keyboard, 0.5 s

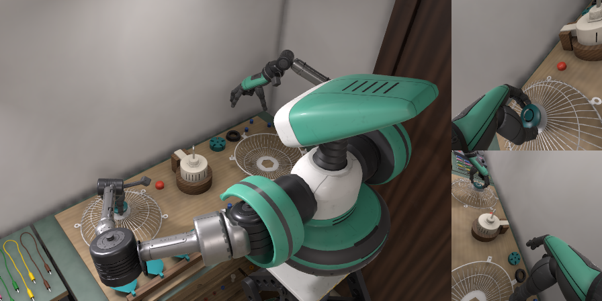R 118 882 1237, -1 100 0, -98 -1 18, 96, tips 15 -12 123, 24 105 124, 6 106 125, -10 40 66, -22 39 60. L -312 1057 899, 0 100 -1, 34 -1 -94, 46, tips 15 -16 125, 24 -76 126, 6 -77 125, -10 -43 56, -22 -41 51. Base. Camera 1159, 2 67 75, 100 -4 0

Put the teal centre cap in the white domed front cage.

L> a2 f5 l2 x15
